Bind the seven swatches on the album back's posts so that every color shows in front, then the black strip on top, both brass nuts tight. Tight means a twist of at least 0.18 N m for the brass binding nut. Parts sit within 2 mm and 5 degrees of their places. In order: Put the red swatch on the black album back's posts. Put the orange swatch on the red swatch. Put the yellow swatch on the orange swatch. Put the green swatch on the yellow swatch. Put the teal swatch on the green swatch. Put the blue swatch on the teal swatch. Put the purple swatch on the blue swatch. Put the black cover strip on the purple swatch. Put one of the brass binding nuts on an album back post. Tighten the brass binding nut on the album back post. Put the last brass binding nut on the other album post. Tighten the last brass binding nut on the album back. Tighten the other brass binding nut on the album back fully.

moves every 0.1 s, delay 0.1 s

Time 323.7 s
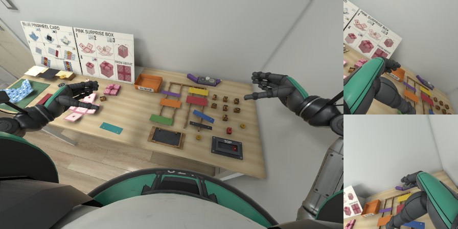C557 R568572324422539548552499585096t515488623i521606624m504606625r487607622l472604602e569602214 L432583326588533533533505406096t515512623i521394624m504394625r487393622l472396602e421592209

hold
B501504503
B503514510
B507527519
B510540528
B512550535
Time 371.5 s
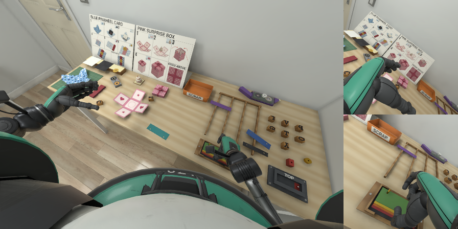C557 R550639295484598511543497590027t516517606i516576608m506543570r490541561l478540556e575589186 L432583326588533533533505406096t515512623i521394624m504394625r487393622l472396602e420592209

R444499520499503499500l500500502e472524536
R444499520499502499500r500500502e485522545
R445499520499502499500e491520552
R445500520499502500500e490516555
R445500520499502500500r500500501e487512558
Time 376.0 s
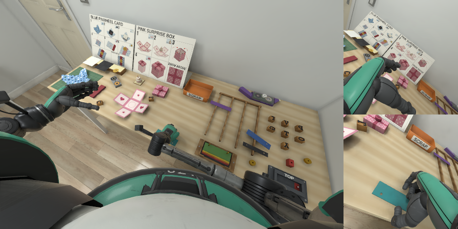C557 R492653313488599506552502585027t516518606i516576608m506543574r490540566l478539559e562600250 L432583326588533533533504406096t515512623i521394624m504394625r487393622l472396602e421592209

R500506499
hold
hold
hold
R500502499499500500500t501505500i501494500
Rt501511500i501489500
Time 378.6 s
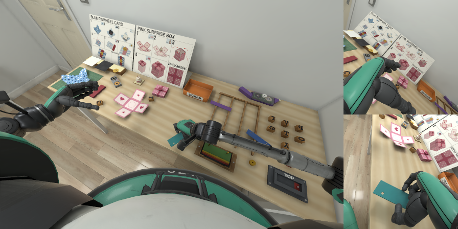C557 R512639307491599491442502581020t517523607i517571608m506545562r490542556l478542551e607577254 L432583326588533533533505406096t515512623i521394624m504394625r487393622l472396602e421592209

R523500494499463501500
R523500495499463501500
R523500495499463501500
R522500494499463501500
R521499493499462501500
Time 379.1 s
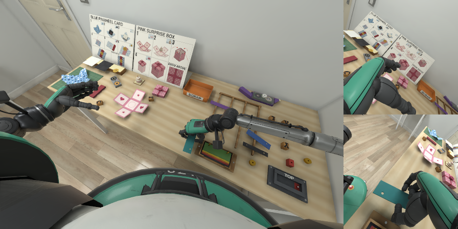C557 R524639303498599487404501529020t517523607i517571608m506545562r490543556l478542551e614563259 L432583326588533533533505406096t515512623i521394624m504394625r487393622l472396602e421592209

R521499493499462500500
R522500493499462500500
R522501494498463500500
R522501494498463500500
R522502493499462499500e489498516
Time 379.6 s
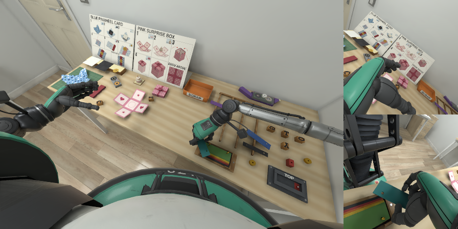C557 R535639299505599488407500464020t517523607i517571608m506545562r490543556l478542551e611562264 L432583326588533533533505406096t515512623i521394624m504394625r487393622l472396602e421592209

R522504492499462499500e489497516
R521505493499462499500
R520506494499465499500
R513504496499477499500
hold
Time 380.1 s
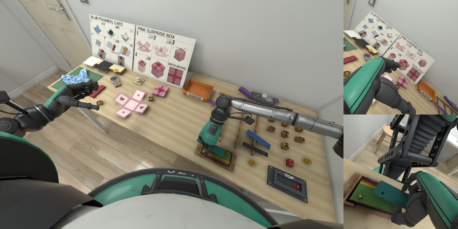C557 R546641296511599493448500415020t517523607i517571608m506545562r490543556l478542551e606561271 L432583326588533533533504406096t515512623i521394624m504394625r487393622l472396602e421592209

Rt500506498i501494498
Rt499504499i500496499
R502501500500500499500t499503499i500497499m500499502r500500502l501499501
R508502498499500497500m500499503l501499502
R515504495497499495500m500499503r500499503l501499502
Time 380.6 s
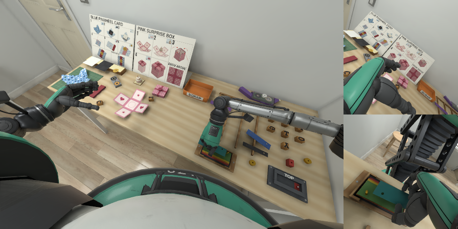C557 R548642295513599493455500411020t517523607i517571608m506545563r490543556l478542551e605562272 L432583326588533533533505406096t515512623i521394624m504394625r487393622l472396602e421592209

R519506494496499495500l500500502
R518506494496499495500
R512506496
R504506498
R500508499
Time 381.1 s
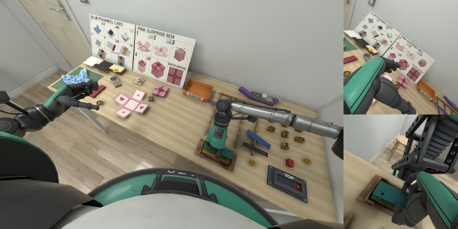C557 R556644293520597488456498410020t516523607i517571608m506544566r490542559l478541554e606562271 L432583326588533533533505406096t515512623i521394624m504394625r487393622l472396602e421592209

R499508500
R500506500
hold
hold
hold
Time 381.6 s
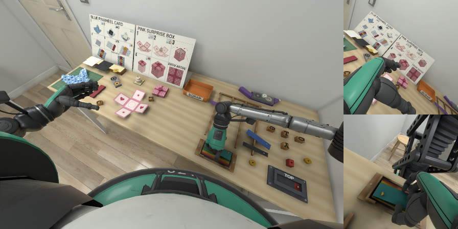C557 R556648293520597488456498410020t516523607i517571608m506544566r490542559l478541554e605563271 L432583326588533533533505406096t515512623i521394624m504394625r487393622l472396602e421592209

R500499501498500495500
R499498501497501491500
R499498501496501489500
R499499501496501490500e488500512
R500500500497501493500
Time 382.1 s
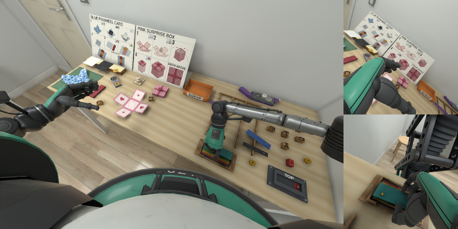C557 R556647293530594485455500411020t516523607i517571608m506544566r490542559l478541554e602564273 L432583326588533533533505406096t515512623i521394624m504394625r487393622l472396602e421592209

R500499500
hold
hold
R500508500501500501500
R500515500502500501500
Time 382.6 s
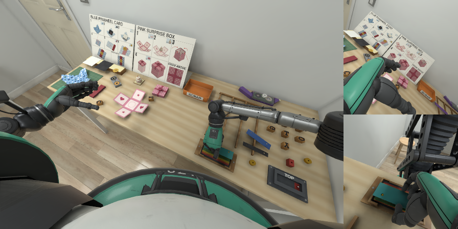C557 R556646293535592482455500411020t516523607i517571608m506544566r490542559l478541554e600564276 L432583325588533533533505406096t515512623i521394624m504394625r487393622l472396602e420592209

R500512500
R500504500501500501500
hold
hold
R500500500m500500501
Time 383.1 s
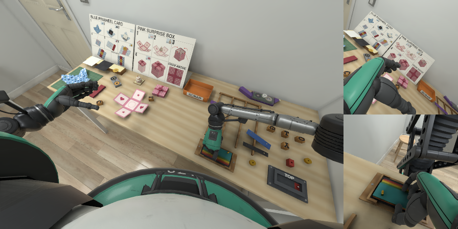C557 R556651293534593484454501411020t516523607i517571608m506544566r490542559l478541554e599565275 L432583325588533533533505406096t515512623i521394624m504394625r487393622l472396602e421592209

Rt500501500i500499500
Rt500499500i500501500m500500499
Rt500498500i500502500m500500499
Rt500497500i500503500
Rt500498500m500500504r500500502l500499502
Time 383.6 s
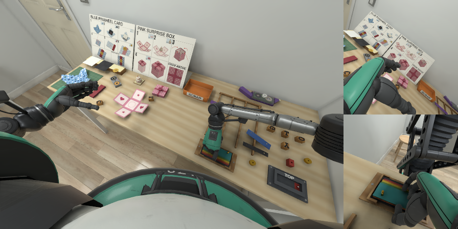C557 R556651293534593484454501411022t516521607i517572608m506544566r490542559l478541554e599565275 L432583325588533533533505406096t515512623i521394624m504394625r487393622l472396602e421592209

Rm500499505r500499503l501499503
R500499500
R500496500
R500486500r500500502l500500501
R502476500500502500500m500500502l500500502
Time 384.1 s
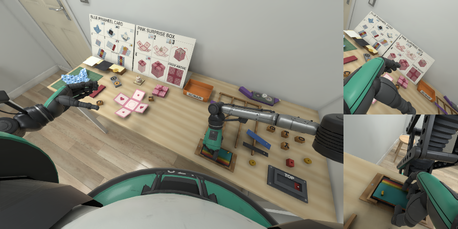C557 R556650293534593484454501411023t516520607i517574608m506543570r490541562l479540557e599565275 L432583325588533533533504406096t515512623i521394624m504394625r487393622l472396602e421592209

R511473503501516500500m500500503r500500502
R521476505501531500500r500500502
R529485507501542501500l501500501e534484469
R533493507501547501500m500501501e533484464
R535498507502549500500r500500501
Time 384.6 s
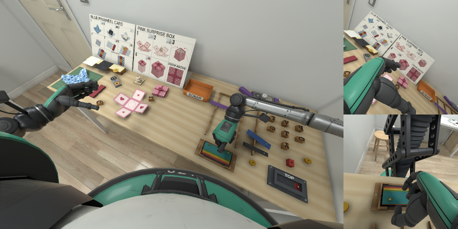C557 R565639295523593472420502440023t516520607i517574608m506543573r490541565l479540559e611559267 L432583325588533533533505406096t515512623i521394624m504394625r487393622l472396602e421592209

R535500507502549500500l500499501
R535501506502548500500
R536500506502548499500
R536500506502548499500
R535500505502548499500
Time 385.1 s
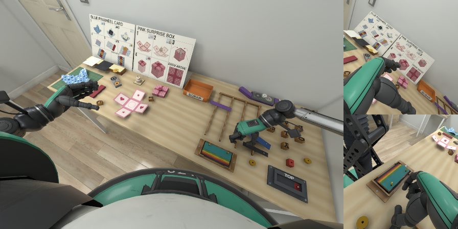C557 R581639298496594466402504522024t516520607i517574608m506544574r490541566l478539560e624551246 L432583325588533533533504406096t515512623i521394624m504394625r487393622l472396602e421592209

R535500505502548498500
R534500505502549498500
R533500504501549498500
R532501503501547498500
R527500503501540498500
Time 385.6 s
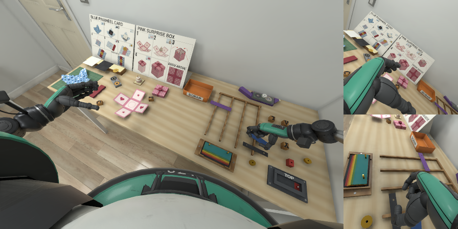C557 R598639301475595480453506588024t516520607i517574608m506544574r490541566l478539560e629540228 L432583326588533533533505406096t515512623i521394624m504394625r487393622l472396602e421592209

R522501503500533499500
R519501502500528499500
R516502502500525499500
R513501502500520499500
R510501502500517500500
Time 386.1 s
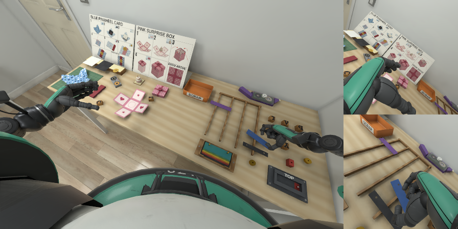C557 R608639303471595495505507600024t516520607i517574608m506544574r490541566l478539560e629534221 L432583326588533533533505406096t515512623i521394624m504394625r487393622l472396602e421592209

R510501501499515500500
R510502501499515500500
R510502501500515499500
R510502502500517499500
R513504502499522499500
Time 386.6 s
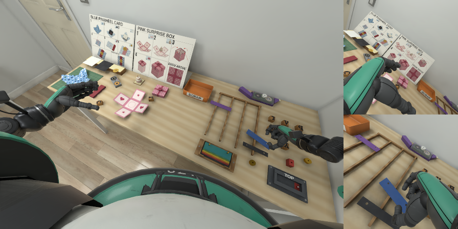C557 R613640304471596502531507595024t516520607i517574608m506544574r490541566l478539560e629533220 L432583325588533533533505406096t515512623i521394624m504394625r487393622l472396602e421592209

R516507503499527500500
R516507503500527499500
R510504503501517499500
hold
R501500500500501500500
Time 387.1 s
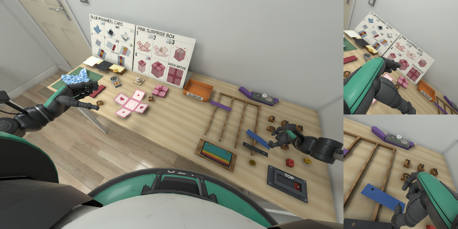C557 R620643306474596512563507577024t516520607i517574608m506544574r490541566l478539560e629535222 L432583325588533533533505406096t515512623i521394624m504394625r487393622l472396602e421592209

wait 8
R499500500
hold
Re500500500
Re500500500
Re500500500
Re500500500
Re500500500
Re500500500
Re500500500
Re500500500
Re500500500
Re500500500
Re500500500
hold
hold
R495505502
R491510504501501500500
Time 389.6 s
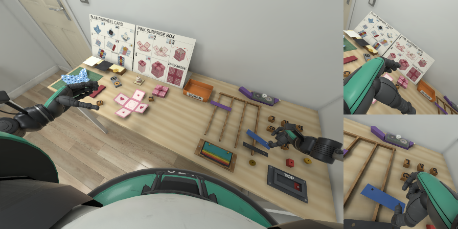C557 R620643306474596512563508577024t516520607i517574608m506544574r490541566l478539560e629535222 L432583326588533533533505406096t515512623i521394624m504394625r487393622l472396602e421592209

R487515505502501499500
R487516505503501499500
R489517504
R493516503
R496513502500500499500
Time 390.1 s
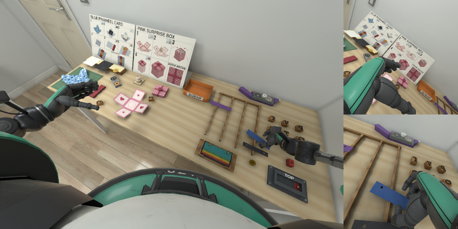C557 R614651308475596515564505576024t516520607i517574608m506544574r490541566l478539560e629541226 L432583325588533533533504406096t515512623i521394624m504394625r487393622l472396602e421592209

R498509501
hold
R500501500
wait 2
R500500500t501506500i501494500
Rt501512500i501489500
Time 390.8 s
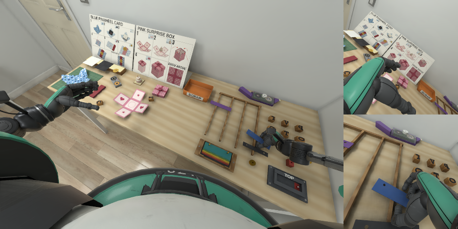C557 R613654308476596515565504576024t516520607i517574608m506544574r490541566l478539560e628544228 L432583326588533533533505406096t515512623i521394624m504394625r487393622l472396602e421592209

Rt500502499i500498499l500500499
R500500500t500502498i500498498m500500498r500500498l501501498
Rt501505497i501496497m500500497r500500497l501500497
Rm500500497r500500497l501501497
Rt501506499i501495499m500500497r500500497
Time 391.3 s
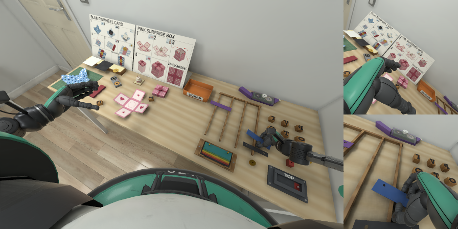C557 R613654308476596515565504576016t517525606i517569607m506544572r490541564l479539558e628545228 L432583326588533533533505406096t515512623i521394624m504394625r487393622l472396602e421592209

Rt500506499i501494499m500500497r500500497l501500498
Rm500500497r500500497l500500498
Rt500507498m500500497r500500497l500500498
hold
R499496500m500500497r500501497l500501498
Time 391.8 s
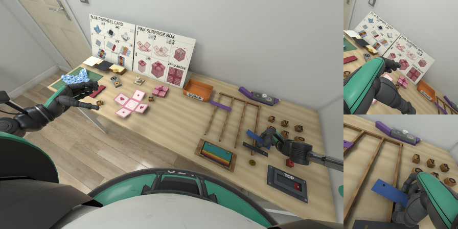C557 R613654308476596515565504576016t517525607i518568608m506544568r490540560l479540554e628544228 L432583326588533533533505406096t515512623i521394624m504394625r487393622l472396602e421592209

R499489500
R499476500m500500497l500501498
R498463499
R488460495500498499500i500493497m500501498r500501499l500501499
R470469490499495498500
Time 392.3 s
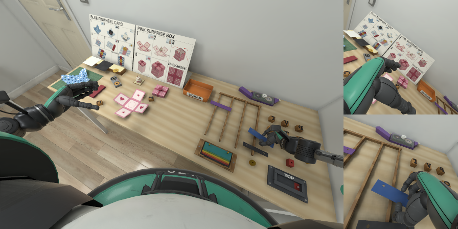C557 R613645308476596515565504576015t517526607i518569608m506544564r490541557l478541552e629539225 L432583325588533533533504406096t515512623i521394624m504394625r487393622l472396602e421592209

R456482484498494497500
R449493482498493496500
R446499481498492496500
R445501482498492496500
R447502481499493496500
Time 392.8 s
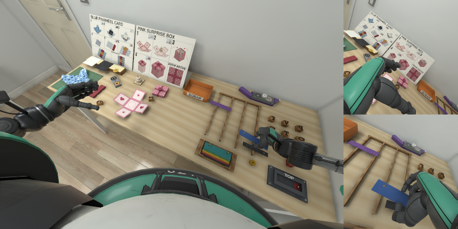C557 R592636301480598510556503583016t517526607i517569608m506545562r490542556l478542551e629536222 L432583326588533533533505406096t515512623i521394624m504394625r487393622l472396602e421592209

R447506481499493496500
R453510483499493496500
R463514487499494497500e492528520
R476513492499496498500
R489507497
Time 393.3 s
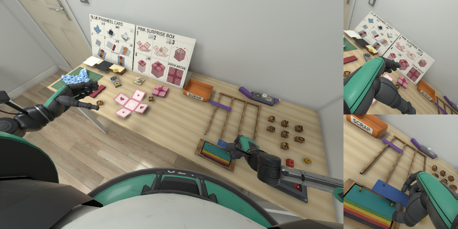C557 R568640291486599507546500589016t517526607i517569608m506545562r490542556l478542551e627549230 L432583326588533533533505406096t515512623i521394624m504394625r487393622l472396602e421592209

hold
hold
hold
R493502502501500501500
R485504505503500501500
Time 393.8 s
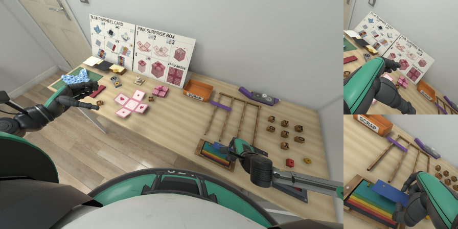C557 R565642291487599506545500589016t517526607i517569608m506545562r490542556l478542551e626551232 L432583326588533533533505406096t515512623i521394624m504394625r487393622l472396602e421592209

R480505506504500501500
R481504505504500501500
R488505502
R495506500
R500508500
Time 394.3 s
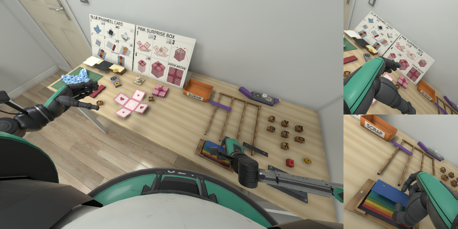C557 R557644293485598511545496589016t517526607i517569608m506545562r490542556l478542551e624559236 L432583325588533533533504406096t515512623i521394624m504394625r487393622l472396602e421592209

R500508500
R500505500
R500502500
hold
hold
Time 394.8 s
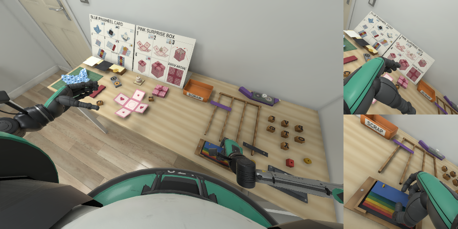C557 R557647293485598511545496589016t517526607i517569608m506545562r490542556l478542551e623560237 L432583326588533533533505406096t515512623i521394624m504394625r487393622l472396602e421592209

R500500500503499506500
R501501499505499511500
R501501499504500509500
hold
R500499500
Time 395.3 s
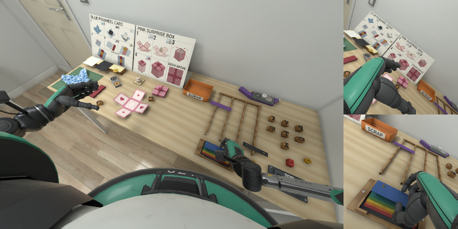C557 R556647293475596516545497589016t517526607i517569608m506545562r490542556l478542551e624558234 L432583326588533533533505406096t515512623i521394624m504394625r487393622l472396602e421592209

hold
R500501500
R500506500499499498500
R500510500498499497500
R500508500
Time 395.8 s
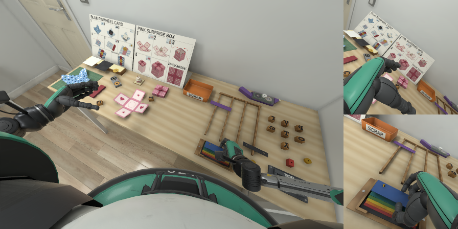C557 R557649293476596515544497590016t517526607i517569608m506545562r490542556l478542551e624558234 L432583326588533533533505406096t515512623i521394624m504394625r487393622l472396602e421592209

hold
R500501499
hold
Rt499505498i501495498r500501500
Rt500502499i501498499
Rt500499500i500501500r500499500
Rt500498500r500499500
Rt499497500i499502500
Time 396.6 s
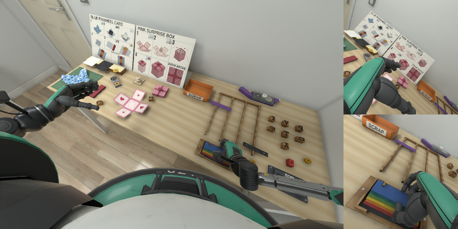C557 R557650293478596514544497590016t517526607i517569608m506545562r490543556l478542551e623560235 L432583326588533533533504406096t515512623i521394624m504394625r487393622l472396602e421592209

Rt500498500
Rt500499500
R500500499
R500497499
R500487500
R502477505m500499502r500500502l500499501
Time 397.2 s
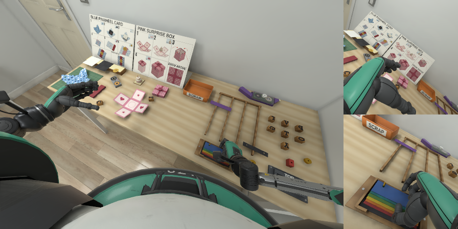C557 R557650293478596514544497590020t517523607i517571608m506545562r490542556l478542551e623559235 L432583325588533533533504406096t515512623i521394624m504394625r487393622l472396602e421592209

R508475522499501499500m500499507r500499504l501498503
R514480541498501499500m500498507l501498505
R518488557497501499500m500499507r500499506l500500504e499494520
R521495563497501498500m500500505l500500502e496499526
R523498566497501498500r500500504l500500502e493502529
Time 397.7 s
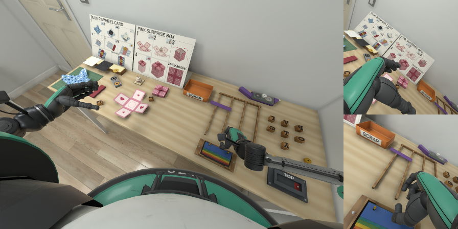C557 R562641307479597512545499589019t517523607i517571608m506543570r490541561l478540556e625555238 L432583326588533533533505406096t515512623i521394624m504394625r487393622l472396602e421592209

R523499565497501498500m500501502e490505530
R522497565497501498500m500500501r500500502l500500502e488504532
R522498564497501498500e485505534
R522500563497502498500l500500501e482505535
R521501559e479505535
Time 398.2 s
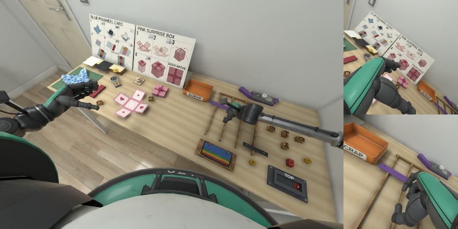C557 R573640340482598506546503589019t517523607i517571608m506543574r490540566l478540558e619557254 L432583326588533533533505406096t515512623i521394624m504394625r487393622l472396602e421592209

R517504549498501499500l501499501
R513506535
R507505518
R503502506
R501501500500501499500
